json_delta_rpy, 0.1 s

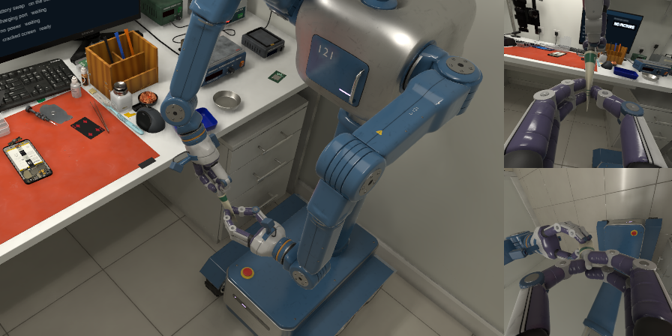R 444 -65 899, -15 50 -85, -12 -87 -48, 0, tips 0 -10 129, 12 8 130, -12 3 128. L 441 -21 844, 6 -99 -8, -99 -7 12, 2, tips 0 10 145, 12 -10 147, -12 -7 147. Camera 1042 473 1804, -56 -43 -71, -69 71 12

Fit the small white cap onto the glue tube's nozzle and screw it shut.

{"right": {"position": {"x": -0.1, "y": 1.0, "z": 0.5}, "rotation": {"roll": -2.2, "pitch": 6.4, "yaw": -10.0}}, "left": {"position": {"x": -0.6, "y": 0.0, "z": 0.2}, "rotation": {"roll": 0.7, "pitch": -1.3, "yaw": 1.9}, "grip": 0.00}}
